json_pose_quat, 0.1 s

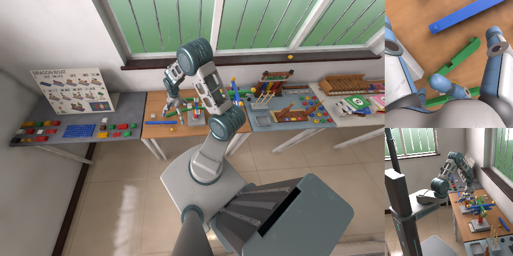R 509 -117 779, 0 0 -100, 97 -23 0, 84, tips 0 -126 136, 101 0 154, 0 -23 98, -101 0 154. Base. Head -36 61. Camera -7 124 1530, 39 -29 -88, -59 -80 0
{"arm": {"position": [0.509, -0.117, 0.779], "rotation": [0.001, 0.784, 0.620, 0.001], "gripper": 0.084, "thumb": [0.000, -0.126, 0.136], "index": [0.101, 0.000, 0.154], "middle": [0.000, -0.023, 0.098], "ring": [-0.101, 0.000, 0.154]}, "base": [0.000, 0.000, 0.000], "head": [-0.636, 1.066]}

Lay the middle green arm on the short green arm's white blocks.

{"arm": {"position": [0.509, -0.117, 0.775], "middle": [0.000, -0.023, 0.099], "ring": [-0.101, 0.000, 0.153]}}
